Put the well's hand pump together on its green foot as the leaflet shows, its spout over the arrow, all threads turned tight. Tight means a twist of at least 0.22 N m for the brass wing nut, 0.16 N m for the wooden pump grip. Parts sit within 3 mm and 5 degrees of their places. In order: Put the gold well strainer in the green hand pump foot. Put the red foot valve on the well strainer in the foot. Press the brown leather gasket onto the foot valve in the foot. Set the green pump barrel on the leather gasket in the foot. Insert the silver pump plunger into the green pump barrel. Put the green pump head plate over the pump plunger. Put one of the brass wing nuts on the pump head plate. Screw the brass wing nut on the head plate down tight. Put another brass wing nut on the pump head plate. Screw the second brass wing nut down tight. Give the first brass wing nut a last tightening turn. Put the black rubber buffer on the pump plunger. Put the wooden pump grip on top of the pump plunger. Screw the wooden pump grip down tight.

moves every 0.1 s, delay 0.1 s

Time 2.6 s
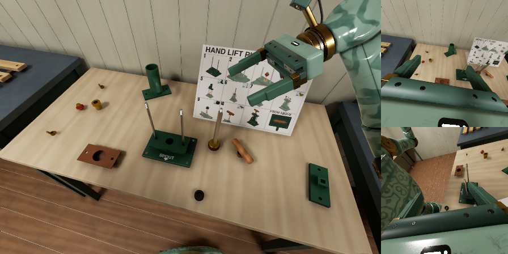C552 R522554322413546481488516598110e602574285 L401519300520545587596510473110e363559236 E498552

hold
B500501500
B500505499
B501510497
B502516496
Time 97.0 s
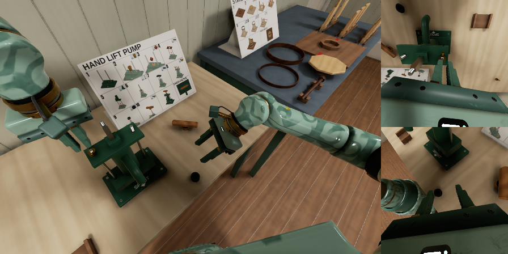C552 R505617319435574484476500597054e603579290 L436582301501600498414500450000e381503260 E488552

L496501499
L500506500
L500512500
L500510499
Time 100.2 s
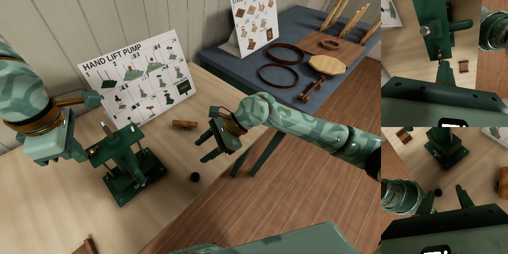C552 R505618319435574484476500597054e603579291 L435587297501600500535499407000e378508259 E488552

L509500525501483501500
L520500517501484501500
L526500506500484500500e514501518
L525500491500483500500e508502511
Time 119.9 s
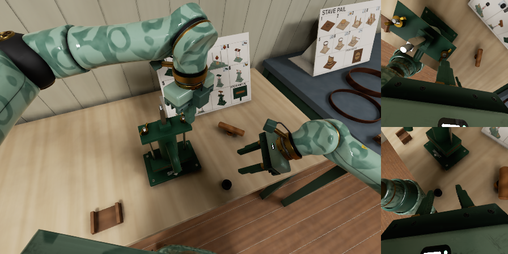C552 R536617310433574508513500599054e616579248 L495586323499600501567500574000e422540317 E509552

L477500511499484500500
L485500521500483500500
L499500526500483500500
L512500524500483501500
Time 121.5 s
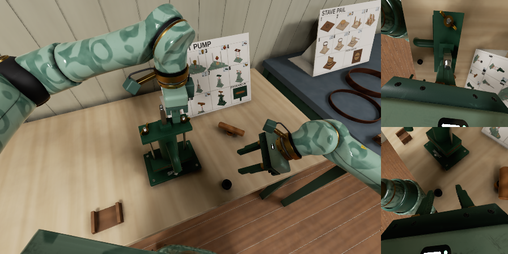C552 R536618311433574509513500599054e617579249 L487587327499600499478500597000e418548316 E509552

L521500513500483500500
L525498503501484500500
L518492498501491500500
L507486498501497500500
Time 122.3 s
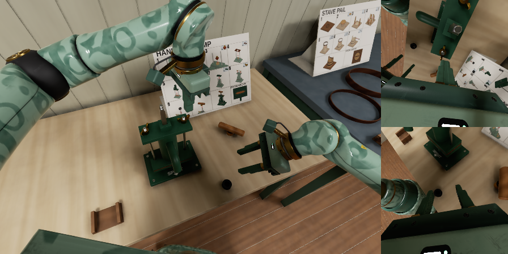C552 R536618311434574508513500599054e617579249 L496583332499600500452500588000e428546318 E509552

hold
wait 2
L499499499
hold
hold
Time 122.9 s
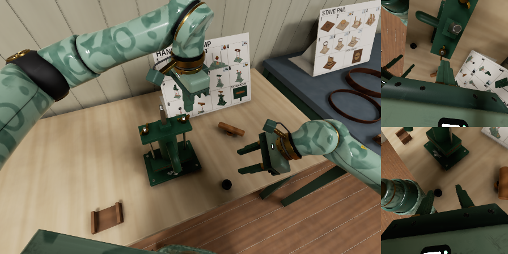C552 R536618311433574508513500599054e616579249 L496583332499600500452500588000e428546318 E509552

hold
L493500490500501500531
L488500482500502500500
L490500486
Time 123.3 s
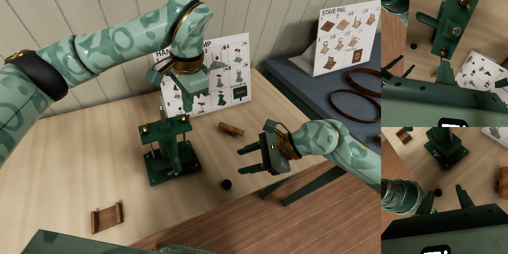C552 R536618311433574508513500599054e616579248 L495583331499600500452500588012e426547317 E509552

L496501495
L500506499499500500500
L501510500
L500513500
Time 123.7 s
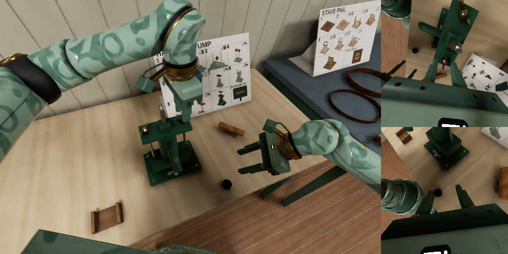C552 R536618311433574508513500599054e616579249 L492585327499600499453500589031e423548317 E509552

L499512499
L499508499
hold
hold
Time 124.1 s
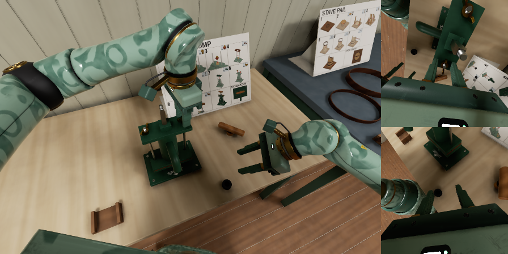C552 R536618311433574508513500599054e617579249 L492589327499600499453501589031e423551316 E509552

L500499500500500500469
hold
hold
hold
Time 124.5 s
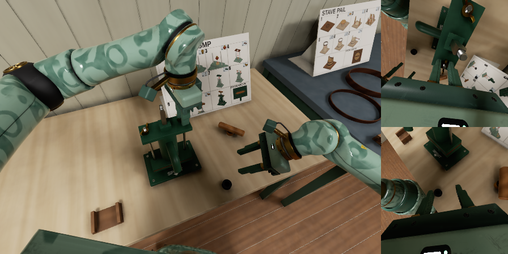C552 R536618311433574508513500599054e617579249 L492590328499600499453501589017e423551316 E509552

L500499499500504500500
L500499500500522500500
L500499500501541500500
L500499500501550500500
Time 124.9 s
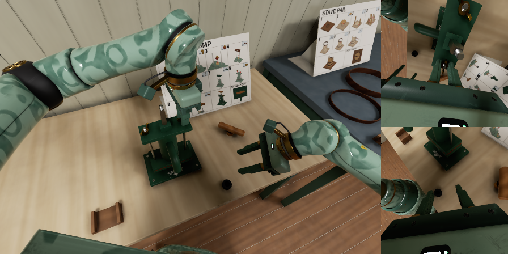C552 R536618311434574508513500599054e617579249 L492590328499600499465501594017e423550316 E509552

L500499499500552500500
L501499499500552500500
L500499499500552500500
L500499499501552500500
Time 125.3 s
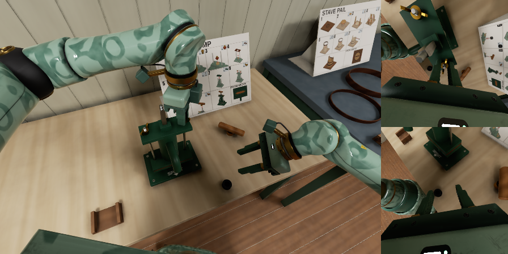C552 R536618311434574508513500599054e617579248 L492590328499600500539501592017e422544317 E509552

L500499499501553499500e497490500
L500499499500553500500
L500499500500549500500
L500499500500531500500
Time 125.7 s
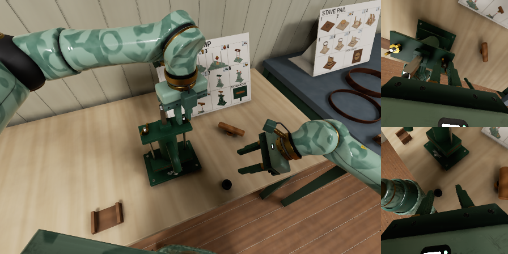C552 R536618311433574508513500599054e617579249 L493590328499600501592500539016e421539317 E509552

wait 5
L500498500
hold
hold
L500498500501514500500
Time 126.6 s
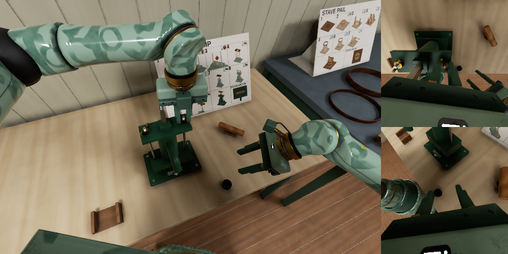C552 R536618311433574508513500599054e617579249 L492590328499600500599501513017e421537317 E509552

L500498500501528500500
L500498500501534500500
L500498500500532500500
L500498500500521500500
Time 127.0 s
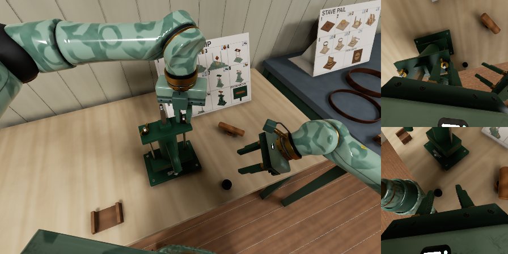C552 R536618311434574508513500599054e617579249 L492590328499600501599501483017e421535317 E509552

hold
hold
hold
L500498500500502499514
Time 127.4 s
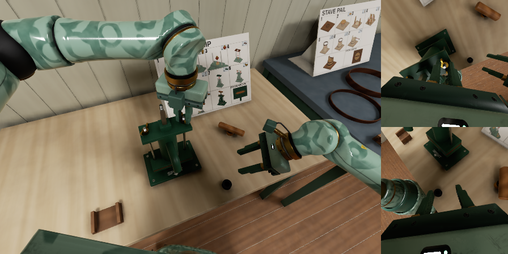C552 R536618311433574508513500599054e617579249 L492590328499600500594501467017e421534317 E509552

hold
L500498500500502500500
hold
L500500499
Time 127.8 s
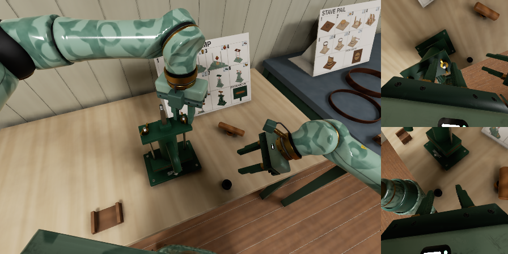C552 R536618311434574508513500599054e617579249 L493589328500600501594500466031e421533317 E509552

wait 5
L500500499
hold
L500500499
hold
hold
L500487499
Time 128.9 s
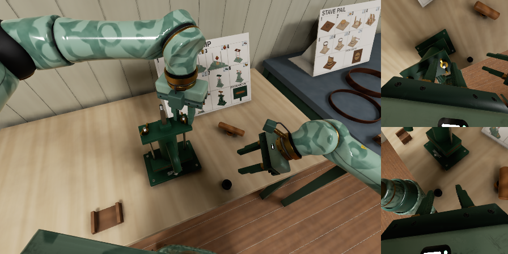C552 R536618311433574508513500599054e617579249 L493589328500600501594500465031e421533317 E509552

L500476495
L502479479
L503490463500499500500
L496496456
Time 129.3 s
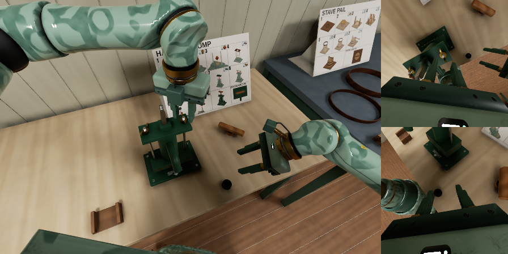C552 R536618311433574508513500599054e617579249 L493582322500600501594500465031e421530317 E509552

L485499459500499500500
L470500471
L460500487499499500500
L457500506499499500500
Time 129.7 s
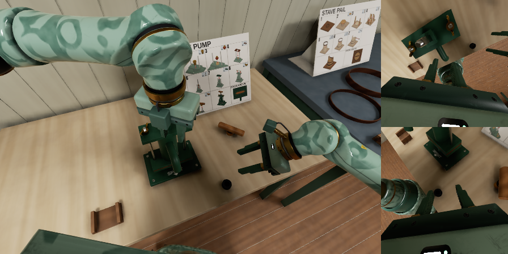C552 R536618311433574508513500599054e616579249 L485582308500600502594500467031e415530316 E509552

L460500520
L467500525500499501500
L475500523
L486500514
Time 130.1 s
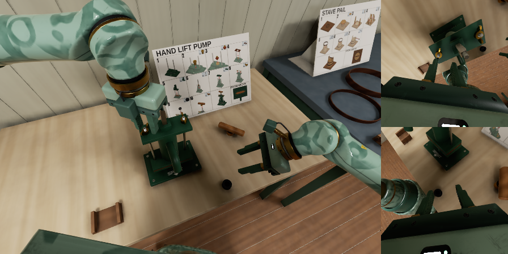C552 R536618311433574508513500599054e617579249 L470582315500600501595500468031e399530308 E509552

hold
hold
hold
L500503500
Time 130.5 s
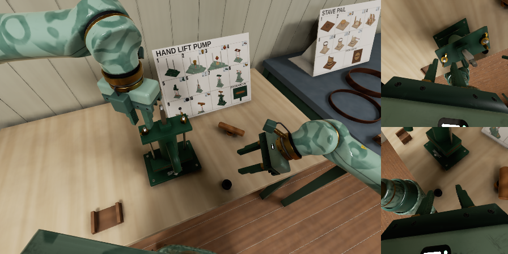C552 R536618311433574508513500599054e617579249 L467582318500600501595501468031e396530307 E509552

L500506500
L500509500
L500512500
L500514500
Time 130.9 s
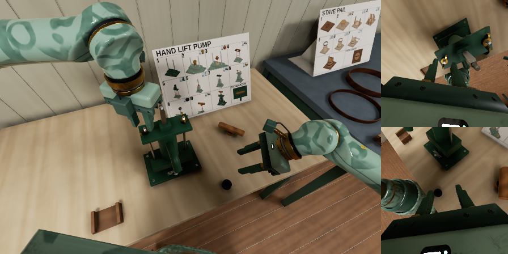C552 R536618311434574508513500599054e617579249 L467585318500600501595501468031e396531307 E509552

L500512499
L500507499
hold
hold
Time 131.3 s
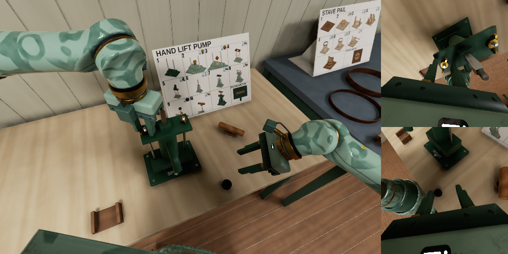C552 R536618311434574508513500599054e617579249 L467589318500600501595501468031e396534307 E509552

L500500500500500500469
hold
hold
hold
L500500500500503499500
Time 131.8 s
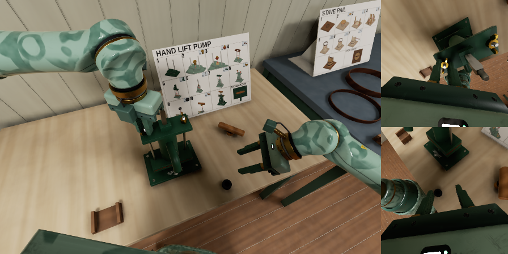C552 R536618311434574508513500599054e617579249 L467589318499600501595501468017e396534307 E509552

L500500500500520500500
L500500500500538500500
L500499500500547500500
L500499499500548500500
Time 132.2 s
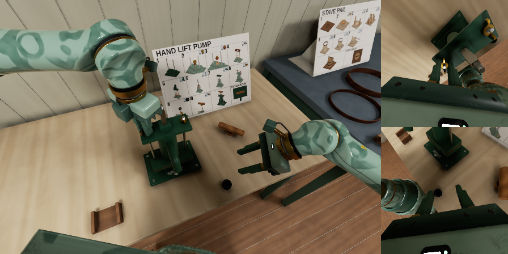C552 R536618311433574508513500599054e616579249 L467589318500600500571500429016e396531307 E509552

L500499499501549500500
L499499499500549500500
L500499500500549500500
L500499500501546500500
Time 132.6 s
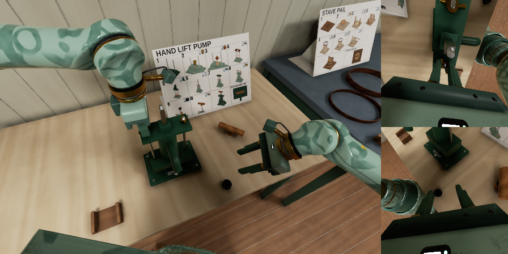C552 R536618311433574508513500599054e617579249 L467589318501600500508500400017e396528307 E509552

L500499500501530500500
L500499500500512500500
hold
hold
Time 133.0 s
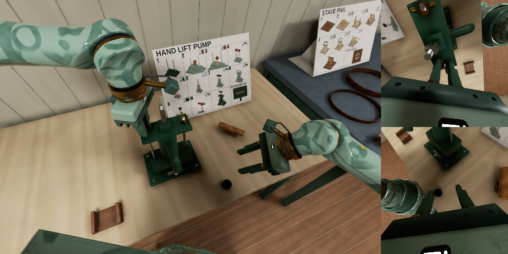C552 R536618311433574508513500599054e617579249 L467589318501600500483500402017e396527306 E509552

L500499500501501500514
hold
hold
L500500499500501500500
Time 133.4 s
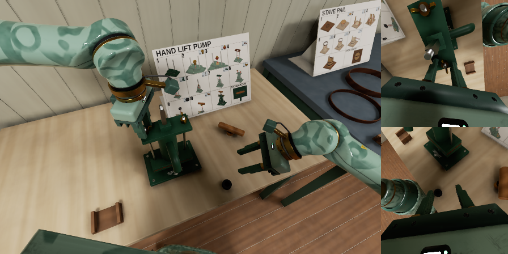C552 R536618311433574508513500599054e617579249 L467589318501600500482501402031e396527306 E509552

hold
hold
R499508490 L499486500
R497516480 L498473502501500500500
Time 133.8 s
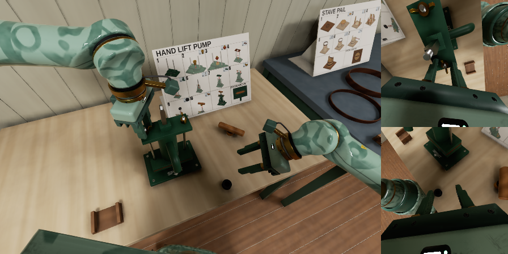C552 R536618310433574509513500599054e617579249 L467589318501600500481500402031e396527306 E509552

R497520476 L493470511505500498500
R498518478 L487476523510500496500
R498511486 L481484532514500495500
R499504494 L479491535516500494519
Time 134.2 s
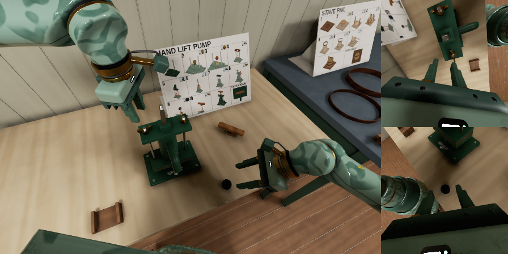C552 R534626301433574509513500599054e618581242 L464578325505599510482511402031e392522303 E509552

L478495536516500494500
L478495537516500494500
L479495537516499494500
L479494536517499494500
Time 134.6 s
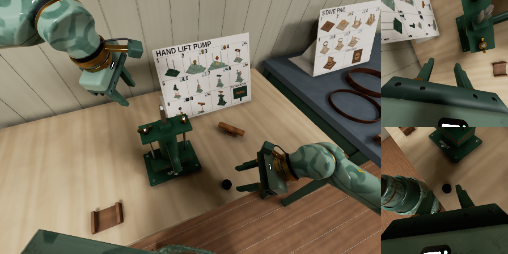C552 R534626301433574509513500599054e618581241 L454575342515592535484537409050e380526293 E509552

L478494536517500494500
L479494535516500495500
L481495531515500495500
L484495526512500496500
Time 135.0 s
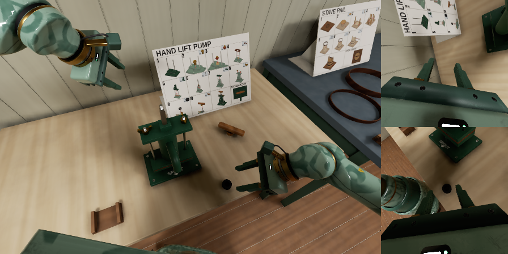C552 R535626301434574508513500599054e618581241 L446573356521582553487556418050e375530287 E509552

L491497515507500497500
L497499505
hold
hold
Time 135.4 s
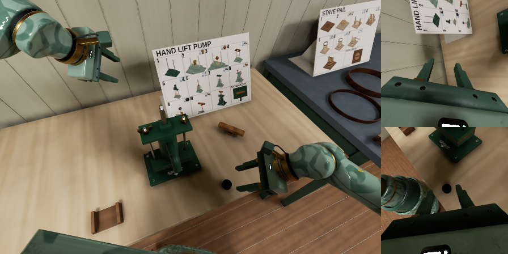C552 R534626301434574508513500599054e618581241 L443572361524577560489563423050e372532284 E509552

hold
hold
hold
L501500500
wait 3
R495512501
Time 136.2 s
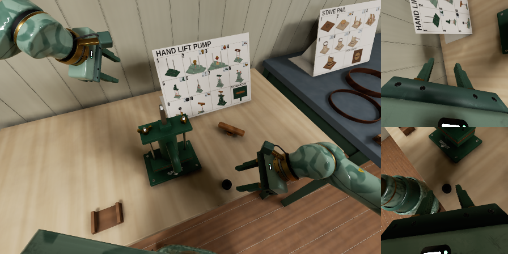C552 R534626301434574508513500599054e618581241 L443572361524577560490563423050e372532284 E509552

R489524502
R487528502
R488526502
R490522501
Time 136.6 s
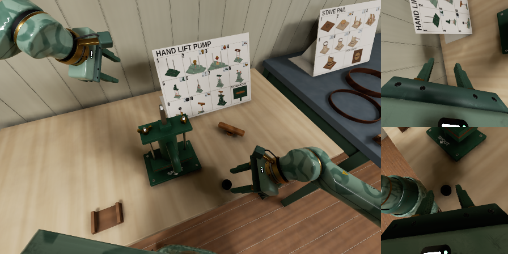C552 R531634301433574508513501599054e614586242 L443572361524577560490563423050e373532284 E509552

R491517501
R495509501
R499503500
hold
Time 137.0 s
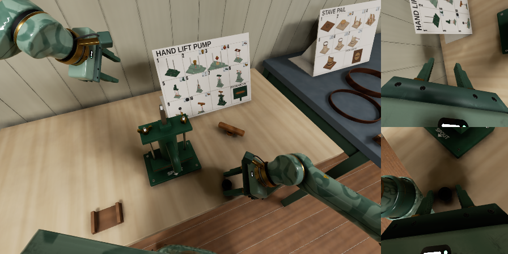C552 R527642302433574508513500599054e610590243 L443572361524577560490563423050e373532284 E509552

hold
R500499500500501500472
hold
hold
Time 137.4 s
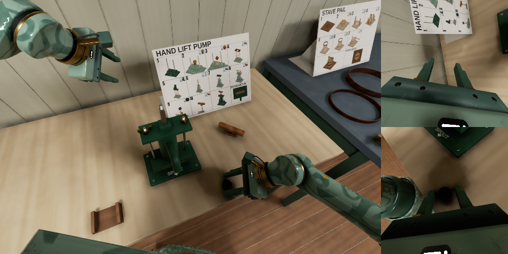C552 R527642302434574509514500599029e610590243 L443572361524577560490563423050e373532284 E509552

R500500499
hold
hold
R499483500e502498501
R497466501500499500500
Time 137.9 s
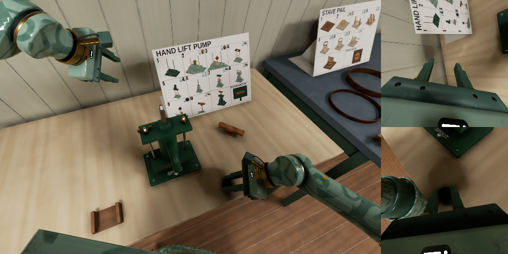C552 R527642302434574509514500599028e610590242 L443572361524577560490563423050e373532284 E509552

R492455504501498499500 L500499499
R486450507500497500500
R482448508500496500500
R480448509500496500500
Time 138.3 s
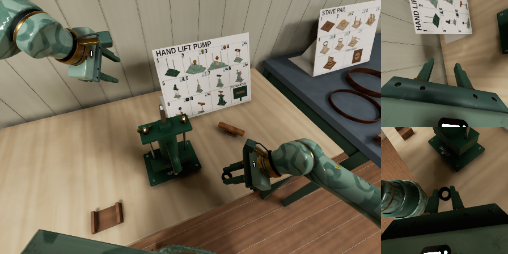C552 R523622304434574507511500599027e611585251 L443572361524577560490563423050e372532284 E509552

R479448509500496500500
R479448508500496500500
R478449508500496501500
R478449509500496501500
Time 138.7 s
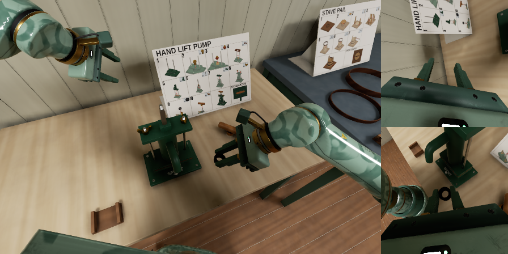C552 R516603307434575504506500600027e608580262 L443572361524577560490563423050e372532284 E509552

R477450510500496500500
R475451511499496500500e474478537
R471453512500496500500e469477536
R467457514500496500500
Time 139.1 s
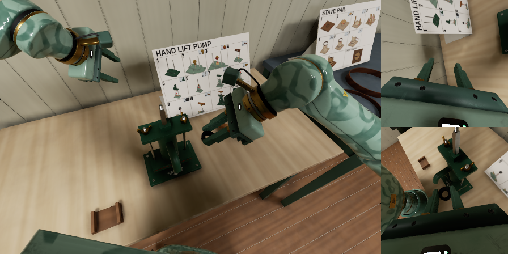C552 R504579312434575499499500600027e595568282 L443572361524577560490563423050e372532284 E509552

R463461516500496500500
R460466517500496501500
R459473517501496501500
R462480516501497500500
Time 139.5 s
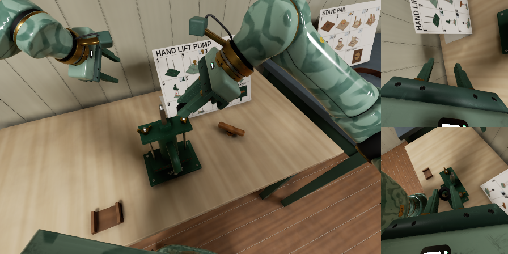C552 R488563319434575495493501600027e579556294 L443572361524577560490563423050e373532284 E509552

R474497511501498500500
R487512506
R496513502
hold
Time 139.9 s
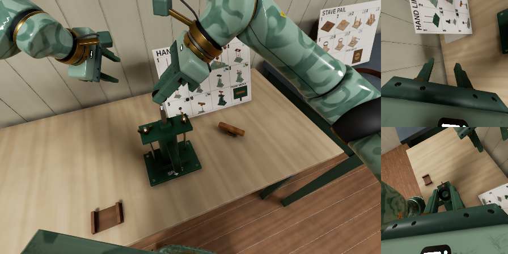C552 R479563323434575493490500599027e572555296 L443572361524577560490563423050e373532284 E509552

hold
hold
R501502500500500501500
R501505500
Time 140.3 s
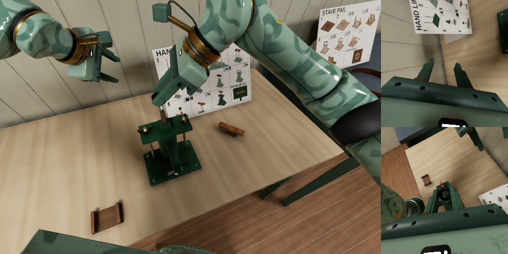C552 R478564323434575494490500600027e572555296 L443572361524577560490563423050e373532284 E509552

R501506499
R500506499
R500507499
R500508499
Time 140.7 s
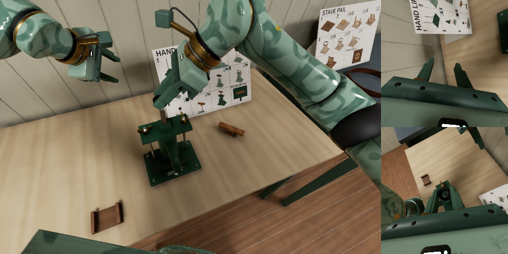C552 R479566323433574493490500600027e573557296 L443572361524577560490563423050e372532284 E509552

R500508499e499510497
R500508499e499510497
R500508499e501507498
R500509500
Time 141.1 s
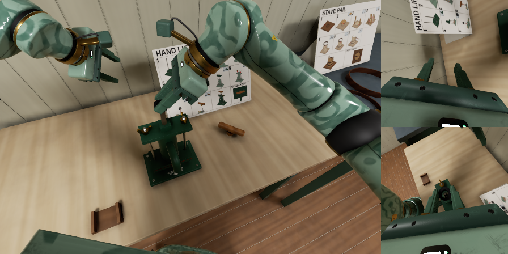C552 R479570323433574493490500600028e572560295 L443572361524577560490563423050e372532284 E509552

R500509500
R500509499
R500512499
R500517499
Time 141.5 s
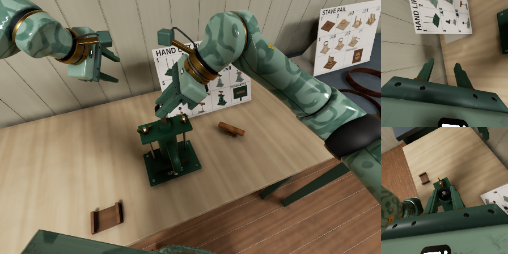C552 R479574323433574493490500600029e573563294 L443572361524577560490563423050e372532284 E509552

R501519500
R501518500
R500514499
R500509499
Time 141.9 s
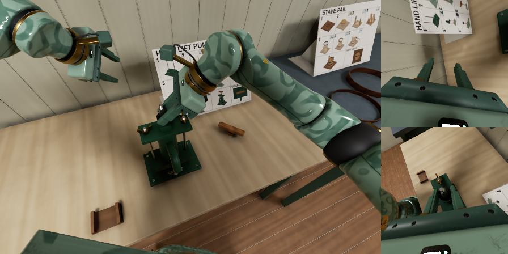C552 R479581323433574493490500599029e573566292 L443572361524577560490563423050e372532284 E509552

R500504499
hold
R500502500500500500500
hold
R500502500500500500515
hold
